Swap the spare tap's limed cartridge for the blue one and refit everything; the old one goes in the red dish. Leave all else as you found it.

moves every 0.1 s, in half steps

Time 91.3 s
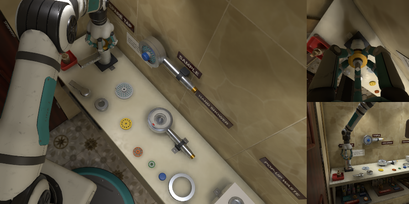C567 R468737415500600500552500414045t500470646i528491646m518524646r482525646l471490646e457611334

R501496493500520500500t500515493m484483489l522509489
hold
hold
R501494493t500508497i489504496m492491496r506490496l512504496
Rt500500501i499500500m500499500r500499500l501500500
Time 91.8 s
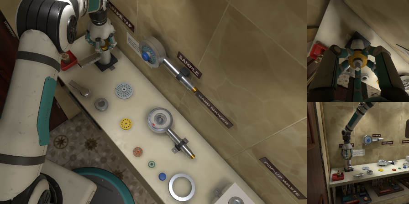C567 R468736415500600501544501410045t500470646i528491646m518524646r481525646l470490646e457611333

Rt500499500i501500500m500501500r500501500l500499500
R500494494l500500499
Rt500500498i500501499m500501499r499501499l500501499
R500496497500492500500t500500499i500501499r499501500l499500500
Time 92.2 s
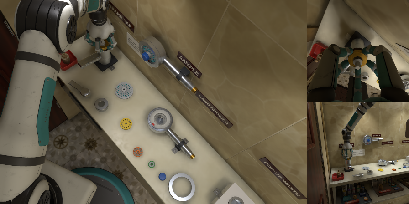C567 R468736414500600500544500410049t500467647i531490647m519526647r481526646l469489646e457611333

R501496496500456500500t500497499i503500499m503504500r497503500l496499500
R501496496500420500500i503499499m502503500r498502500
R501498498500404500500t500498500
R501498498500400500500m501501500
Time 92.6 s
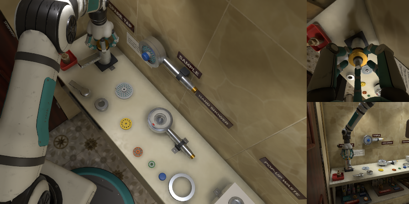C567 R468736414500600500582500442055t500464646i534489646m521528646r479528646l466488646e457611333

R501498498500400500500m501501500r500501500
R501498498500402500500
R500498497500402500500i501500501r500502501
R501498496500400500500
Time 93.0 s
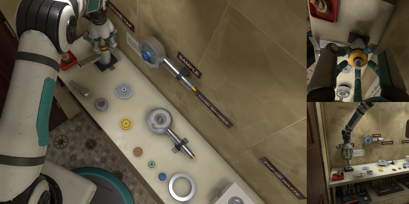C567 R468736414500600500599500514056t500464646i535489646m522529646r479529646l465488646e457611333

R501496496500400500500
R501496498500400500500l499501500
R501498498500400500500t500499501
R500498497500402500500
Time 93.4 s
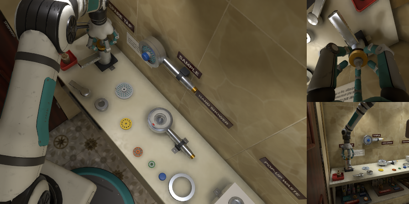C567 R468736414500600500562500579057t500463646i535489647m522529646r479530647l465489647e457611333

R500498497500402500500
R501496498500400500500
R503498497500400500500
R501498496500400500500
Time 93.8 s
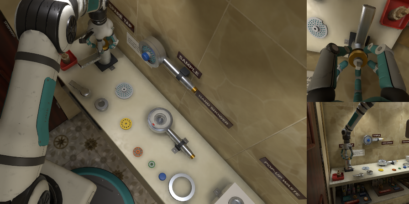C567 R468736414500600500491500600058t500463647i535489647m522529646r479530647l465489647e457611333

R500498497500400500500
R501496498500402500500
R501498498500402500500
R501498496500408500500
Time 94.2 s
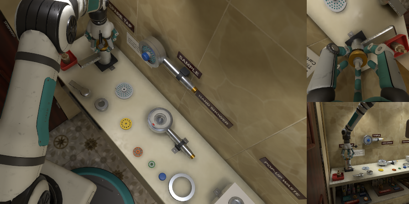C567 R468736414500600500425500566058t500463647i535489647m522529646r479530647l464489647e457611333

R501498496500442500500
hold
hold
R500498497500500500500
hold
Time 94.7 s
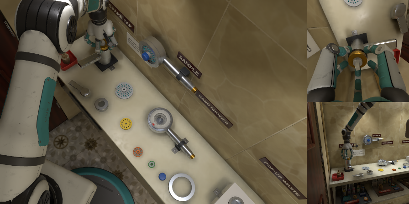C567 R468736414500600500411500545058t500463647i535489647m522529646r479530647l464489647e457611333

Rt500503500i498500500m499499500r501498500l502500500
Rt500506500i494501500m497496500r503495500l505501500
R501500498t500509500i491503500m495494500r505493500l508502500
Rt500506500i490503500m494492500r506491500l510503500
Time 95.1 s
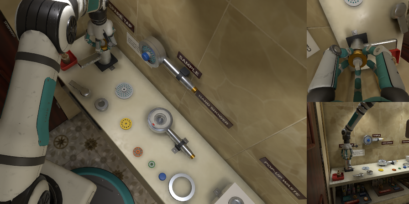C567 R468736414500600500411500545048t500469647i530490647m519526647r481527647l469490647e457611334

Rt500501500i494502500m497496500r500500499l501500500
Rt500506498i494502497m497496498r504494497l505502498
R501500496500506500500t500512494i486505492m492489493r509487492l514505493
R501500496500542500500t500518492i479507488m487483489r514480489l522508489
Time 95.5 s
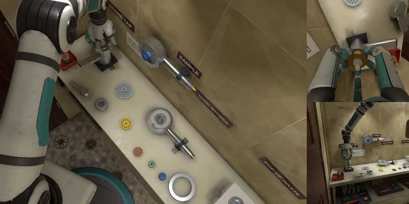C567 R468736414500600500414500550045t500470647i528491647m518525646r482526647l470490647e457611334

R501498496502580501500t500517492i478507488m487482489r515479488l523507488
R501496496502596501500i479507489
R503496497500600500500r514478488
R503496497500600500500m486482489l522507489
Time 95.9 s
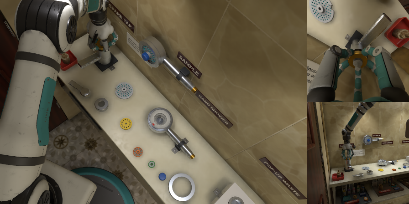C567 R468736414500600500469500595045t500471646i527491646m518524646r482526647l471491646e457611334

R503496497500600500500
R503496497500600500500
R503496497500600500500
R503496497500600500500
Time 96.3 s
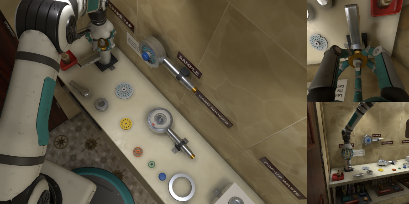C567 R468736414500600500543500590045t500471646i528491646m518524646r482526646l471491646e457611334

R504496495500600500500
R504496495500598500500
R502496494500598500500r512478488
R502496494500600500500
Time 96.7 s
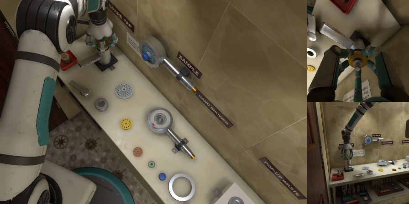C567 R468737415500600500593500537045t500471646i528491646m518524646r482526646l471491646e457611334

R502496494500600500500
R502496494500600500500
R502496494500600500500
R502496494500600500500
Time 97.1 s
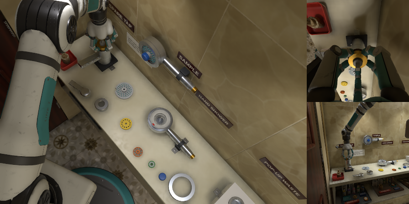C567 R468737415500600500593500463045t500471646i528491646m518524646r482526646l471490646e457611334

R501496493500600500500
R501496493500600500500i479508489m485483489
R501496493500592500500
R501496493500558500500
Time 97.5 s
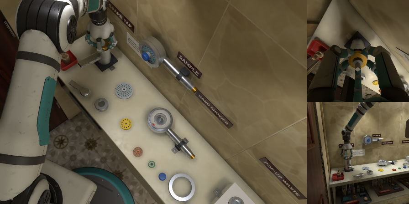C567 R468737415500600500547500412044t500470647i528491646m518524646r482525646l471490646e457611334

hold
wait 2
Rt500509496i489504495m492491495r506489495l511504495
R501494493t500499500i499500500m500499500r500499500l501500500
Ri501500500m500501500r500501500l499500500
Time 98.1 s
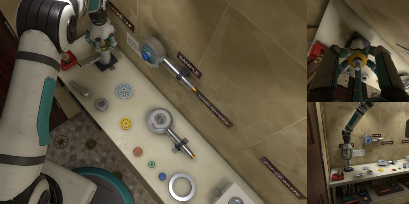C567 R468736414500600500544500410047t500468647i529489647m519524646r482526647l470489647e457611333

Rm500501500r500501500
Rt500501500m500501500r499501500l500501500
R500496497499492502500t500500499i500501500m500501500r499501500l499500500
R500496497499458502500t500496499i504499499m503504500r497504500l495499500
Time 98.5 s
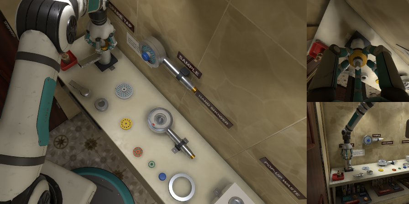C567 R468736414500600500549500413050t500467647i531490647m519526647r481527647l469489647e457611333

R501498496500420500500t500495499i505499499m503505500r498503500
R501498496501402498500m502503500r498502500
R501498498500400500500t500499500l499500500
R501496498500402500500
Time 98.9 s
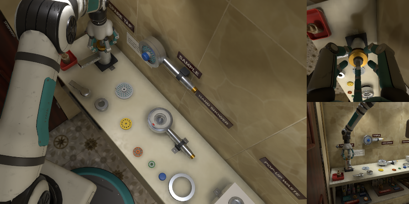C567 R468736414500600500595500468058t500462646i536489646m522529647r479530647l464488647e457611334

R501498498500402500500i500500501
R500498497500400500500
R500498497500400500500i499500500
R501496496500400500500
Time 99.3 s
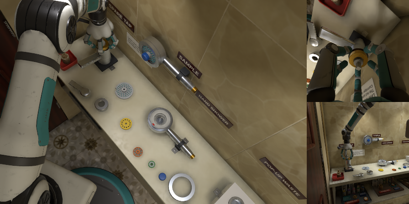C567 R468736414501600500591500541058t500463646i535489647m522529647r479530647l464488647e457611334

R503496497500400500500
R501498498500402500500
R501498498500402500500
R500498497500400500500
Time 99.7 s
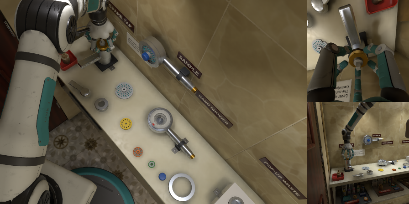C567 R468736414500600500538500593058t500463646i535489646m522529647r479530647l464488647e457611333

R501496496500400500500
R500496497500400500500
R501498498500400500500
R501498498500402500500
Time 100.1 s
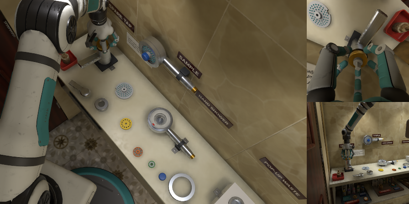C567 R468736414500600500463500593058t500463646i535489646m522529647r479530647l464488647e457611333

R501498496500402500500
R501498496500400500500
R500498497500406500500
R501496498500442500500
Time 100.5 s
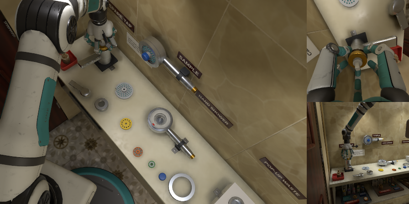C567 R468736414500600500412500548058t500463646i535489646m522529647r479530647l464488647e457611333

hold
hold
hold
R500500497t500503500i497501500m498498500r502497500l503501500
Rt500506500i494502500m496495500r504494500l506502500
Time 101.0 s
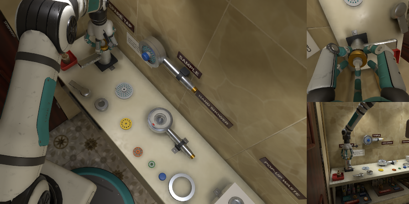C567 R468736414500600500411500545055t500464646i534489646m521529647r479528647l466489647e457611334

Rt500509500i491503500m494492500r506492500l509503500
Rt500510500i490503500m494492500r503496500l510504500
Rt500502499i496501498m497496498r504495497l505502498
R501500496500506500500t500508495i488504493m492489493r509487492l513504493
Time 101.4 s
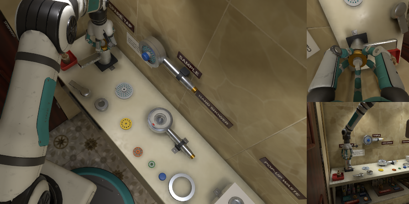C567 R468736414500600500411500546047t500469647i529491647m518525647r481526647l470490647e457611334

R501500496500542500500t500513492i480506489m487482488r514480488l521506488
R501498496500580500500t500514493i480507490
R501498496500596500500i481507490
R501496496500600500500t500513494
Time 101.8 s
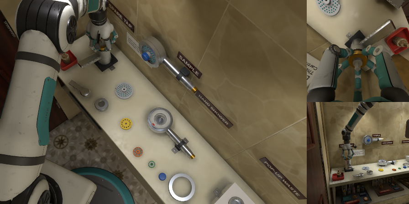C567 R468737414500600500451500587045t500470645i528491646m518524646r482525646l471490646e457611334

R501496496500600500500
R501496496500600500500
R502496494500600500500
R502496494500602500500
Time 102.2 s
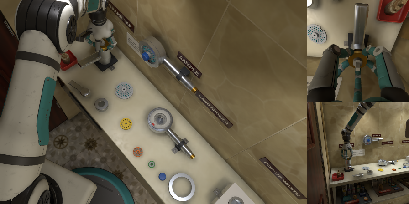C567 R468737414500600500524500597045t500470645i529491646m518524646r482525646l471491646e457611334

R502496494500602500500
R502496494500600500500
R502496494500600500500
R502496494499600502500
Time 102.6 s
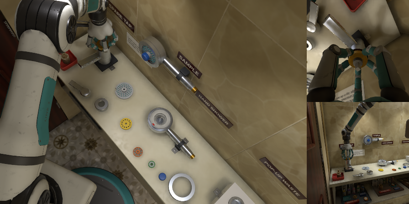C567 R468737415501600500579499561045t500470645i529491646m519524646r483525646l471491646e457611334

R502496494499600502500
R502496494500602500500r511481489
R502496494500602500500
R500496494500600500500i480507490m486485490r510482490l519506491
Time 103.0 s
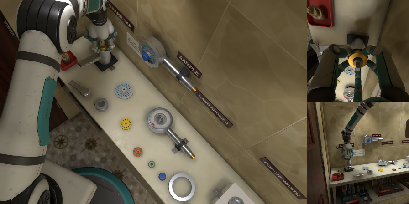C567 R468737415500600500598500481044t500469646i529490646m519524646r483524646l471490646e457612334

R500496494500600500500
R500496494500600500500
R500496494500600500500
R501496496500594500500
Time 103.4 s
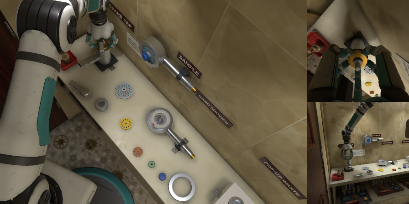C567 R468737414500600500559500419044t500469646i529490646m518524646r483524646l471490646e457611334

R501496496500558500500
R501496496500522500500
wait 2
Rt500510496i485505493m490488493r508487493l515505493
R500494494t500504499i495502498m496496498r503495498l505502498
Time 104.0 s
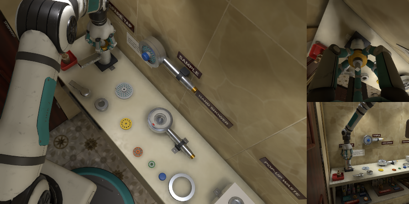C567 R468737414500600500544500410045t500469646i529490646m518524646r482524646l471490646e457612334

Rt500499500i501500500m500501500r500501500l499500500
hold
Rm500501500r499500500
R501496496500492500500t500500499i500500499r499501500l499500500
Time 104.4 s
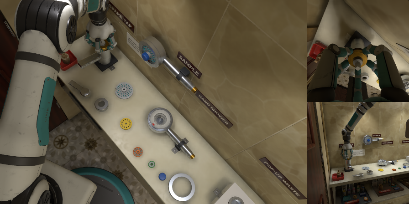C567 R468737414500600500544500410048t500467646i532489646m519525646r482525646l470489646e457611334

R501496498500456500500t500498500i501500500m502502500r498502500l497499500
R501496498500420500500t500498500l498499500
R500498497500404500500i501500500
R501498496500402500500i502499500m501502500r499502500l498500500
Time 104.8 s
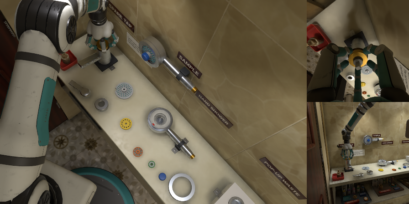C567 R468736414500600500582500442053t500465646i533489646m521527646r480527646l468489646e457611334

R503498497500400500500
R501498498500400500500t500501500l499500500
R501498498500402500500t500500501r499501500
R500496497500402500500t500499500m500501500l499500500
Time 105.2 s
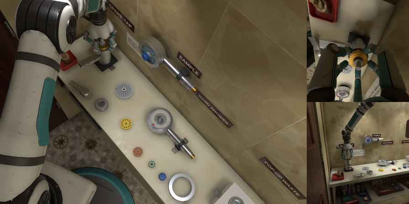C567 R468737414500600500599499514055t500465646i534489646m521529646r479529646l466489646e457611334

R501496496500400500500r499501500
R501498498500400500500t500499500i501500500
R501498498500400500500
R500498497500400500500
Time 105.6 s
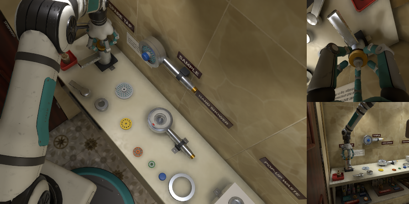C567 R468736414500600500562500579057t500464646i535489646m521529646r479530646l465489646e457611334

R501498496500402500500
R503498497500402500500
R501496498500400500500
R500496497500400500500
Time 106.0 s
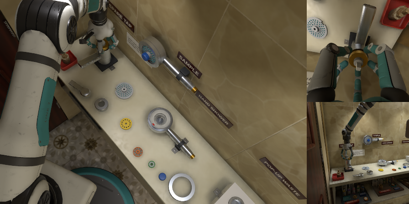C567 R468736414500600500491500600057t500463646i535489646m521529646r478530646l465489646e457611333

R500498497500400500500
R500498497500400500500
R501498498500402500500
R503498497500408500500
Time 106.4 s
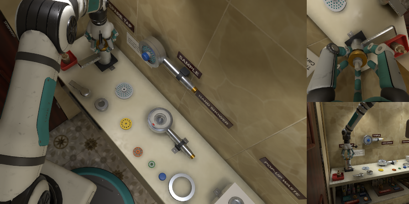C567 R468736414500600500432500573057t500463646i535489646m521529646r478530646l465489646e457611334

R501498496500442500500
hold
hold
hold
Rt500503500i497501500m498498500r502498500l502501500
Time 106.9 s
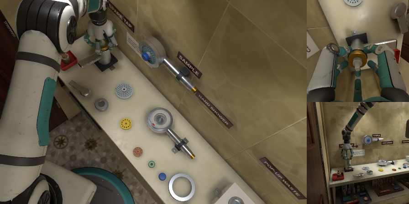C567 R468736414500600500411500545057t500463646i535489646m521529646r478530646l465489646e457611334

R501500498t500507500i494502500m496495500r504495500l506502500
Rt500509500i491503500m495492500r505493500l509503500
Rt500507500i490503500m494492500r506492500l510503500
R501498496t500503498i496501498m497496498r503496498l504501498
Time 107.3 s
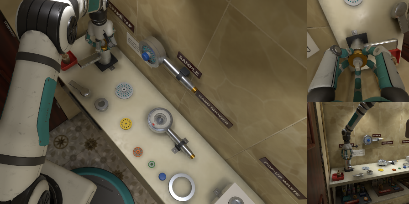C567 R468736414500600500411500546047t500469647i529490647m518525647r482526647l470490647e457612334

R501500496500506500500t500509495i489504494m492489493r508489493l513504493
R501500496500540500500t500515492i481506489m487483488r512482488l521507488
R501498496500580500500i482506490
R501496496500596500500
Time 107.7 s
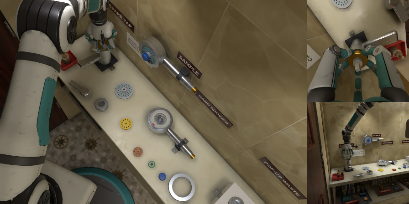C567 R468737414500600500429500570045t500470646i528491645m518524646r482526646l470490646e457612334

R501496496500598500500i483506491l519506490
R501496496500600500500t500513494
R501496496500600500500
R503496497500600500500
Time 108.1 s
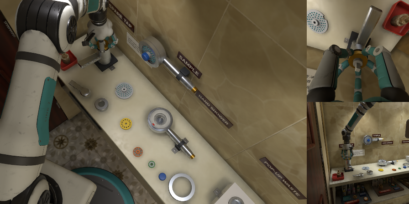C567 R468737414500600500496500600045t500471646i528491645m518524646r483526646l471491645e457612334

R503496497500600500500
R501496496500600500500r510482490l519506491
R501496496500600500500
R502496494500600500500
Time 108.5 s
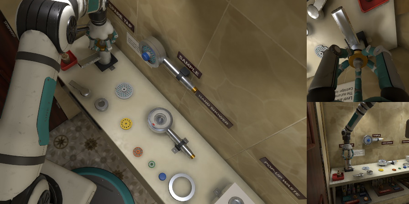C567 R468737414500600500566500575045t500470646i528491645m518524646r483526645l471491645e457612334

R502496494500600500500
R502496494500600500500
R502496494500600500500m486485490r509481491
R502496494500600500500
